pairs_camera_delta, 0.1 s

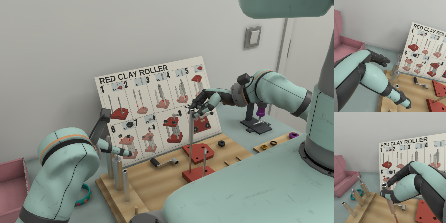R 69 4 787, -74 66 -9, -48 -43 77, 2, tips 14 29 104, 14 49 105, 5 38 53. L -123 81 642, 57 20 80, 80 11 -59, 81, tips 13 10 103, 18 -89 104, 3 -89 105. Base. Camera 614, 0 -88 -48

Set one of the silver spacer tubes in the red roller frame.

R: position x=+0 y=+20 z=+11 grip=-2 thumb thumb_x=+1 thumb_y=+11 thumb_z=-4 index index_x=+2 index_y=-10 index_z=-3 middle middle_x=+0 middle_y=+0 middle_z=+0 | L: position x=+0 y=+0 z=+0 | base forward=+0 left=+0 turn_left=+0.0
